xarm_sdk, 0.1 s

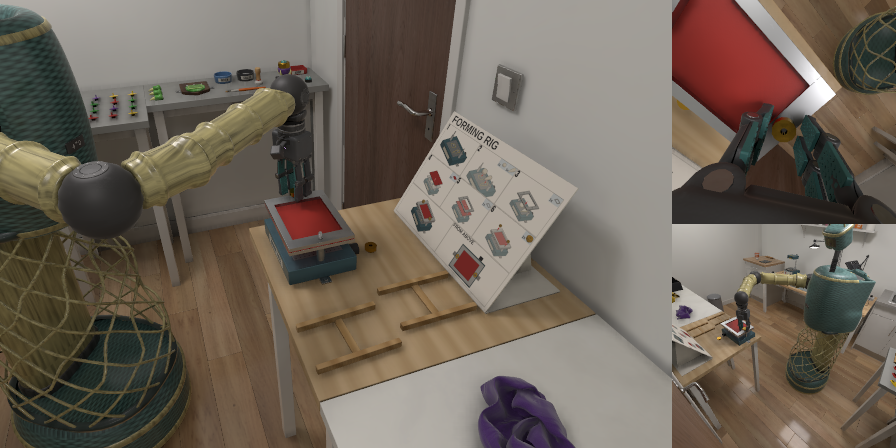R 722 74 123, 1 -1 -100, -89 45 -1, 39. Base. Camera 1048 -918 706, -18 81 -55, 98 22 0
arm.set_servo_cartesian([722.0, 73.8, 122.8, -179.2, -0.1, -117.1])
arm.set_gripper_position(296)
base.move(0.0, 0.0, 0.0)

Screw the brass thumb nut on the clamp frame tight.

arm.set_servo_cartesian([721.9, 73.7, 122.7, -179.2, -0.1, -122.4])
